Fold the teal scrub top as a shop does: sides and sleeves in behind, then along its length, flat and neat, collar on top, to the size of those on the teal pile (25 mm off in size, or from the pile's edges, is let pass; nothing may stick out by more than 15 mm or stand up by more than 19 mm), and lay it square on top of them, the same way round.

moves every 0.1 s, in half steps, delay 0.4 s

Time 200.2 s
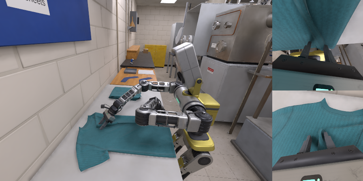C524 R437658432440573468453500588042e519598499 L564659453549587500530483594042e512597387

R519500464 L499500468
R518500468 L498500470
R513498477 L498498477
R509496484 L498496485
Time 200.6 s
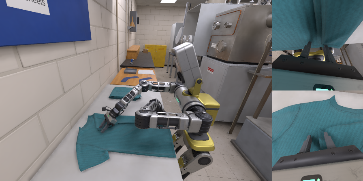C524 R441658424440573468453500588042e519597495 L563659446549587500530483594042e512597380

R505488489 L499490489
R504482493 L498482491
R504478495 L500478494
R501476496 L501478496
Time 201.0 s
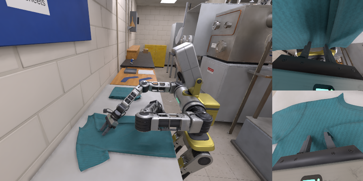C524 R445658418440573468453500588042e519596491 L563658440549587500530483594042e512596374

R501478498 L501478498
R501482498 L501480498
R500488500 L500488500
L498496499
